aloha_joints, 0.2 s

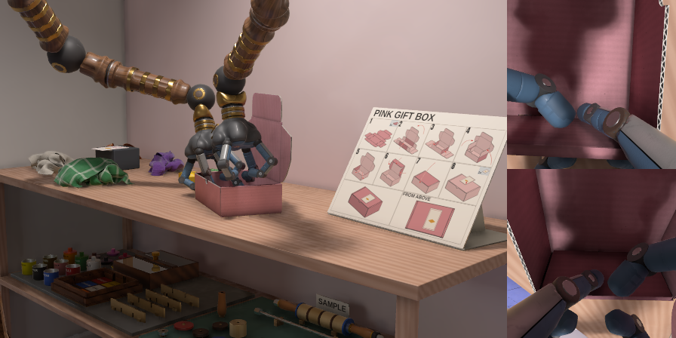R joints 15 80 -124 89 78 -73 136, 596 -77 63, -5 -29 -96, 57 -80 21, 7, tips 0 6 175, 34 0 132, 1 33 133, -33 -1 133. L joints 49 54 -103 84 77 -64 70, 632 122 19, -8 -40 -91, -82 -50 29, 5, tips 0 -9 173, 34 0 132, 0 -34 132, -34 0 132. Torso joints 496. Base. Camera -322 -1514 373, 55 82 -15, 83 -55 0
[0.857, 0.942, -1.800, 1.470, 1.339, -1.120, 1.225, 0.03, 0.000, -0.009, 0.173, 0.034, 0.000, 0.132, 0.000, -0.034, 0.132, -0.034, 0.000, 0.132, 0.269, 1.393, -2.166, 1.557, 1.362, -1.279, 2.382, 0.04, 0.000, 0.006, 0.175, 0.034, 0.000, 0.132, 0.001, 0.033, 0.133, -0.033, -0.001, 0.133, 0.496, 0.000, 0.000, 0.000]

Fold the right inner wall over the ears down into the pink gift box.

[0.855, 0.939, -1.802, 1.464, 1.334, -1.116, 1.224, 0.01, 0.000, -0.012, 0.171, 0.034, 0.000, 0.132, 0.001, -0.035, 0.133, -0.034, 0.000, 0.132, 0.399, 1.421, -2.139, 1.683, 1.325, -1.167, 2.371, 0.07, 0.000, 0.000, 0.178, 0.035, 0.000, 0.133, 0.001, 0.034, 0.132, -0.034, -0.001, 0.133, 0.496, 0.000, 0.000, 0.000]
